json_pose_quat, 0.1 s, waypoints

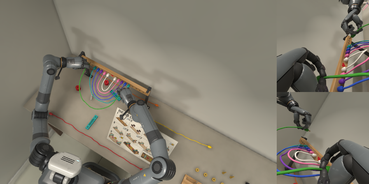R 596 33 296, 29 54 -79, 57 56 60, 0, tips 17 38 107, 24 50 109, 6 45 63, -14 43 57. L 641 286 354, 52 -32 -79, -33 78 -53, 0, tips 17 -37 108, 24 -50 109, 6 -45 63, -14 -43 57. Base. Camera 93 -249 1465, 43 14 -89, 43 -90 7
{"right": {"position": [0.596, 0.033, 0.296], "rotation": [0.043, 0.339, 0.883, 0.321], "gripper": 0.000, "thumb": [0.017, 0.038, 0.107], "index": [0.024, 0.050, 0.109], "middle": [0.006, 0.045, 0.063], "ring": [-0.014, 0.043, 0.057]}, "left": {"position": [0.641, 0.286, 0.354], "rotation": [0.222, -0.235, 0.917, -0.232], "gripper": 0.000, "thumb": [0.017, -0.037, 0.108], "index": [0.024, -0.050, 0.109], "middle": [0.006, -0.045, 0.063], "ring": [-0.014, -0.043, 0.057]}, "base": [0.000, 0.000, 0.000]}

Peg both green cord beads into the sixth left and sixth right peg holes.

{"right": {"position": [0.633, 0.003, 0.284], "rotation": [0.109, 0.314, 0.909, 0.252], "thumb": [0.019, 0.052, 0.100], "index": [0.023, 0.037, 0.100], "middle": [0.006, 0.045, 0.064], "ring": [-0.013, 0.043, 0.057]}, "left": {"position": [0.660, 0.300, 0.294], "rotation": [0.203, -0.230, 0.921, -0.239], "gripper": 0.001, "thumb": [0.018, -0.045, 0.104], "index": [0.024, -0.044, 0.105], "middle": [0.006, -0.044, 0.065], "ring": [-0.013, -0.042, 0.057]}}
